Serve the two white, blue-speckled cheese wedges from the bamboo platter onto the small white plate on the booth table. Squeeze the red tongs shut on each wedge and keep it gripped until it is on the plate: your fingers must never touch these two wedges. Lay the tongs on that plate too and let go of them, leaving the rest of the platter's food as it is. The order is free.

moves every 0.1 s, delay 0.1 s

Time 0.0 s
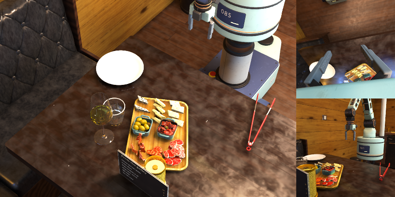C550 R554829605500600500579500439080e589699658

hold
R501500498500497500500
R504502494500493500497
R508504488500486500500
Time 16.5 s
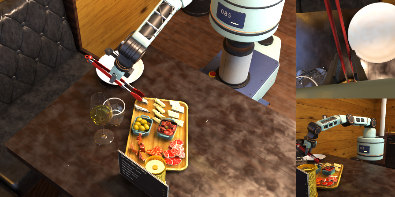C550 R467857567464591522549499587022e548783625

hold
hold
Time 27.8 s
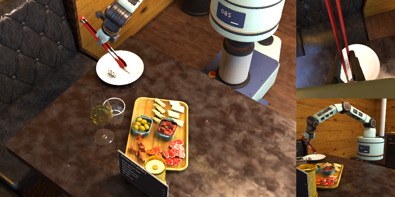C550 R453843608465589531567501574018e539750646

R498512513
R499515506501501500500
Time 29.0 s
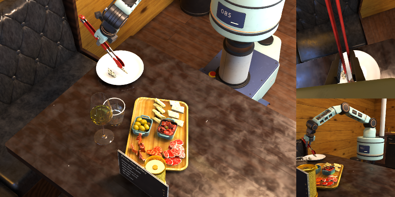C550 R452851611466588532569500573018e537755646

R501515500
R500511500
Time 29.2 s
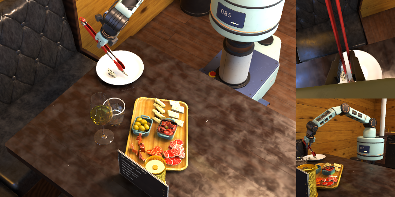C550 R452854611466588532569500573018e537757645

hold
hold
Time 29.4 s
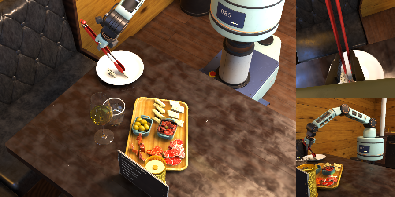C550 R452856611466588532569500573018e536757645

hold
hold
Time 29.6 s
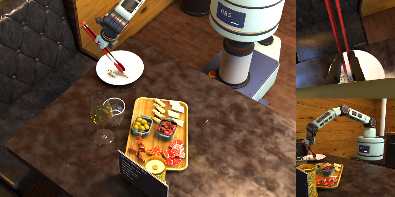C550 R452856611466588532569500573018e536758645

R500500501500500500510
hold
hold
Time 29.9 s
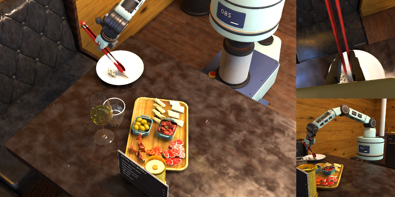C550 R452856611466589532569500573018e536758645

hold
R501499500500500500497
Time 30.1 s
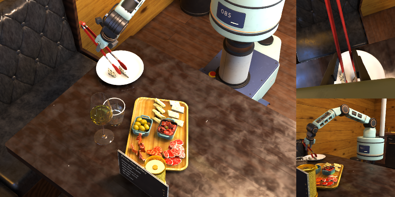C550 R452856611466589532569500573029e536758645

R501498499499500499500
R501496499497500497500
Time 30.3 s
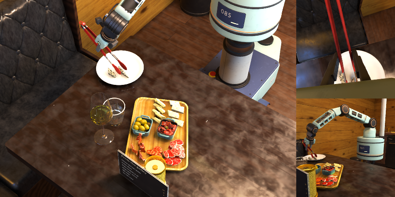C550 R452856611466589532569500573029e536758645

R502493498494500494508
R504492498492500492500
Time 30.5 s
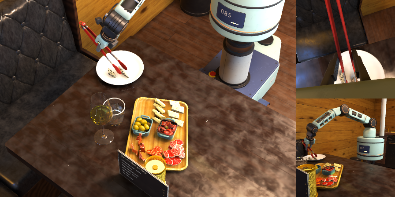C550 R453856610468590530569500573027e535757647

R509496498491500491500
R516502498490500491500
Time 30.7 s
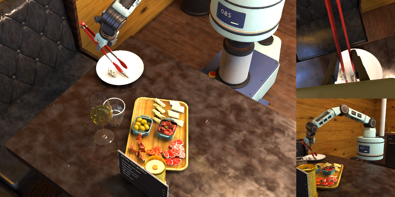C550 R454854610474593525569500573028e534756650

R527510497489500489500
R535514497487500487500
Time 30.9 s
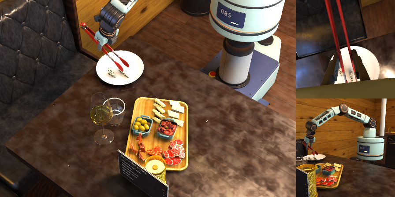C550 R456855610478595520569500573028e533753653

R538517497487500487500
R536515497488500487500
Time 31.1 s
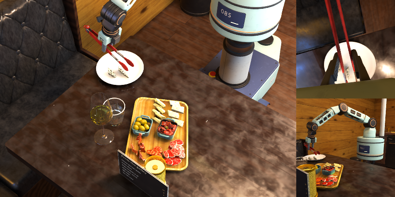C550 R464859609488599511569500573028e532751657

R531514497490500489500
R525514497491500491500
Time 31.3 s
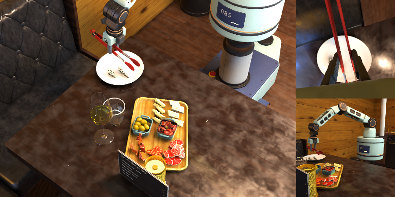C550 R469861609493600506569500573028e530750661

R516517498494500494500
R509520499
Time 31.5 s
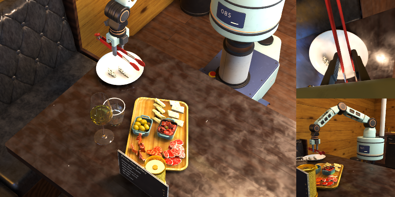C550 R473863608498600501569500573028e529751663

R504519500
R502515500
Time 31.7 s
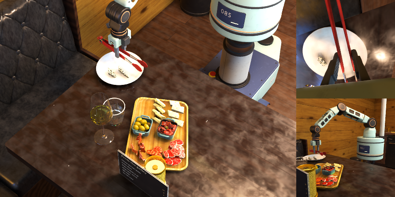C550 R474868608500600500569500573028e528753663

R501507501499500500500
hold
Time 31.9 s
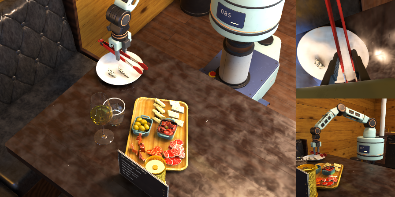C550 R474870608500600500569500573028e528754663

hold
R500499500
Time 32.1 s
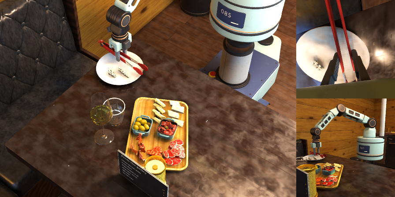C550 R474870608500600499569500573028e528754663

hold
R500500500500500500525
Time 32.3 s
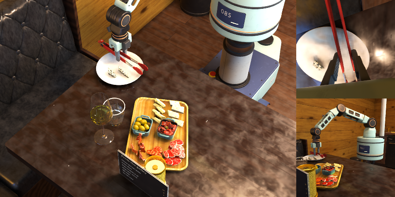C550 R474870608501600499569500573028e528754663

hold
hold
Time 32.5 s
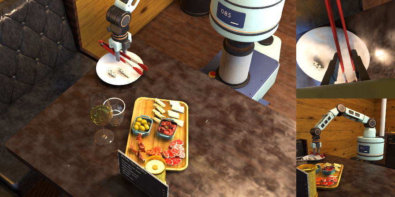C550 R474870608500600499569500573034e528754663

hold
hold
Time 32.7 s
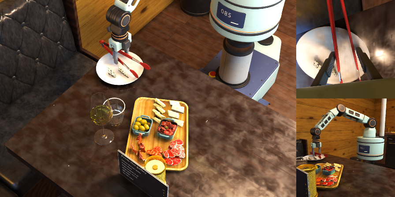C550 R474870608500600499569500573053e528754663

hold
R501499501
R500494501
R500486500500500500503
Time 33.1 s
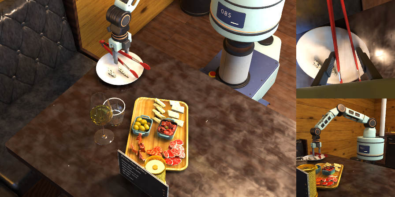C550 R474870608501600499569500573053e528754663

R500473500
R500462499500500500514
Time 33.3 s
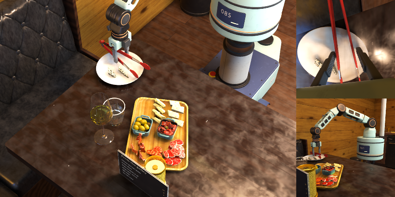C550 R474865608500600499569500573062e528752664

R500454500
R500452500500500500509
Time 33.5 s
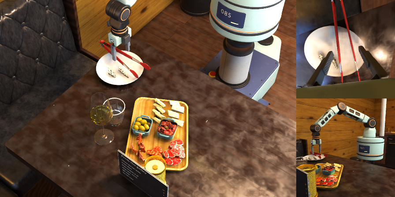C550 R474859608500600499569500573067e530747665

R501456500
R501463500500500500504
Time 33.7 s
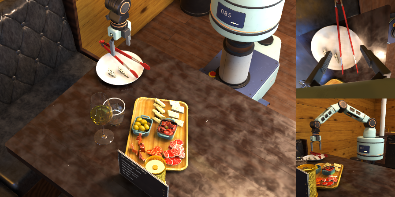C550 R474849608500600499569501573079e532742666

R500473501
R500482501
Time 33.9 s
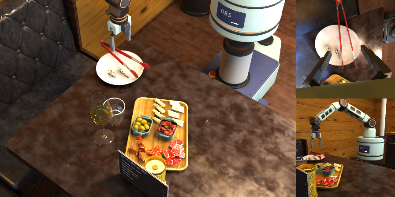C550 R474844608500600499569501573080e533739667

R500490501
R500496500
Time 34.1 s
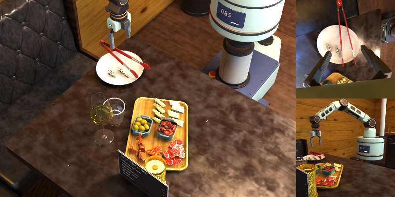C550 R474843609500600499569500573080e534738668

hold
hold
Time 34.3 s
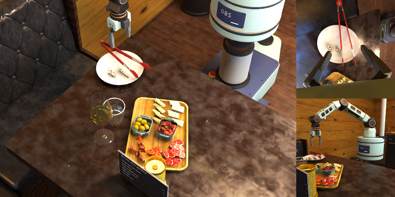C550 R474843608500600499569500573080e534738668

hold
hold
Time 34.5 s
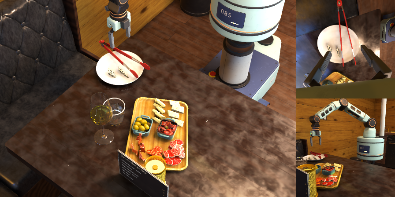C550 R474843608500600499569500573080e534738668

hold
hold
